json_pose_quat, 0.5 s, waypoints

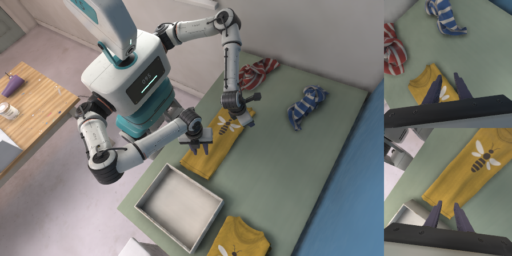R 418 -77 101, -1 -3 -100, 85 53 -2, 38. L 518 167 91, 11 33 -94, 83 -55 -10, 38. Base. Camera 770 -321 1004, -43 30 -85, 80 57 -20
{"right": {"position": [0.418, -0.077, 0.101], "rotation": [0.005, 0.483, 0.875, -0.015], "gripper": 0.038}, "left": {"position": [0.518, 0.167, 0.091], "rotation": [0.124, -0.872, -0.456, -0.128], "gripper": 0.038}, "base": [0.000, 0.000, 0.000]}

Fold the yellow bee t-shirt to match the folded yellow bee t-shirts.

{"right": {"position": [0.376, -0.010, 0.090], "rotation": [0.090, 0.266, 0.960, 0.013], "gripper": 0.041}, "left": {"position": [0.496, 0.107, 0.082], "rotation": [0.032, -0.960, -0.250, -0.124], "gripper": 0.041}}
